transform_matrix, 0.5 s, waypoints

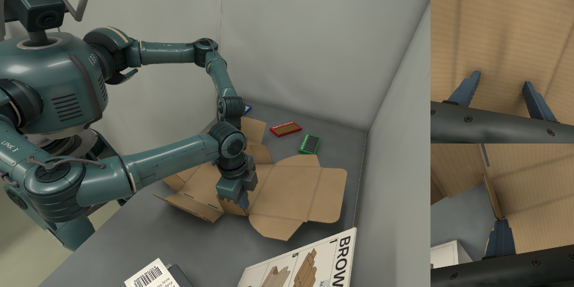R 602 -39 78, 23 13 -96, 10 98 15, 0. L 490 142 16, -1 -10 -99, -99 12 0, 70. Base. Camera 682 -477 596, -28 75 -60, 93 37 3
right matrix: -0.967 0.099 0.233 0.602 0.132 0.983 0.128 -0.039 -0.217 0.154 -0.964 0.078; gripper: 0.000
left matrix: -0.119 -0.993 -0.011 0.490 -0.988 0.120 -0.102 0.142 0.103 -0.001 -0.995 0.016; gripper: 0.070
base: 0.000 0.000 0.000

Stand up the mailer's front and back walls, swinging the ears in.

right matrix: -0.944 0.099 0.315 0.535 0.142 0.983 0.117 -0.031 -0.298 0.155 -0.942 0.085
left matrix: -0.122 -0.992 -0.014 0.489 -0.986 0.123 -0.109 0.142 0.109 0.000 -0.994 0.003
